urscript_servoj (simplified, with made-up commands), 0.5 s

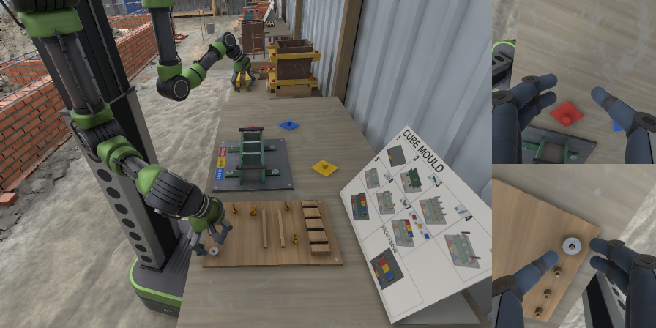R joints 28 -11 106 36 -84 107, 401 -323 909, -2 -2 -100, -71 -70 3, 36, tips 0 -27 145, 12 26 146, -12 26 146. L joints 68 -11 124 24 -80 145, 254 528 1013, 0 0 -100, 87 50 0, 39, tips 0 29 145, 12 -27 147, -12 -28 147. Torso joints 772. Base. Camera 638 -702 1500, -25 76 -60, 96 27 -6
right: servoj([0.4910, -0.1861, 1.8534, 0.6356, -1.4644, 1.8683])
right: rq_move(183)
right: set_thumb([0.000, -0.027, 0.145])
right: set_index([0.012, 0.026, 0.146])
right: set_middle([-0.012, 0.026, 0.146])
left: servoj([1.1832, -0.1961, 2.1639, 0.4137, -1.3994, 2.5321])
left: rq_move(176)
left: set_thumb([0.000, 0.029, 0.145])
left: set_index([0.012, -0.027, 0.147])
left: set_middle([-0.012, -0.028, 0.147])
set_torso([0.772])
set_base([0.000, 0.000, 0.0000])

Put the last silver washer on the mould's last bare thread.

right: servoj([0.4916, -0.1839, 1.7894, 0.6405, -1.4156, 1.8301])
right: rq_move(193)
right: set_thumb([0.000, -0.025, 0.145])
right: set_index([0.012, 0.023, 0.147])
right: set_middle([-0.012, 0.023, 0.146])
left: set_middle([-0.012, -0.027, 0.147])
set_base([0.000, 0.000, 0.0002])
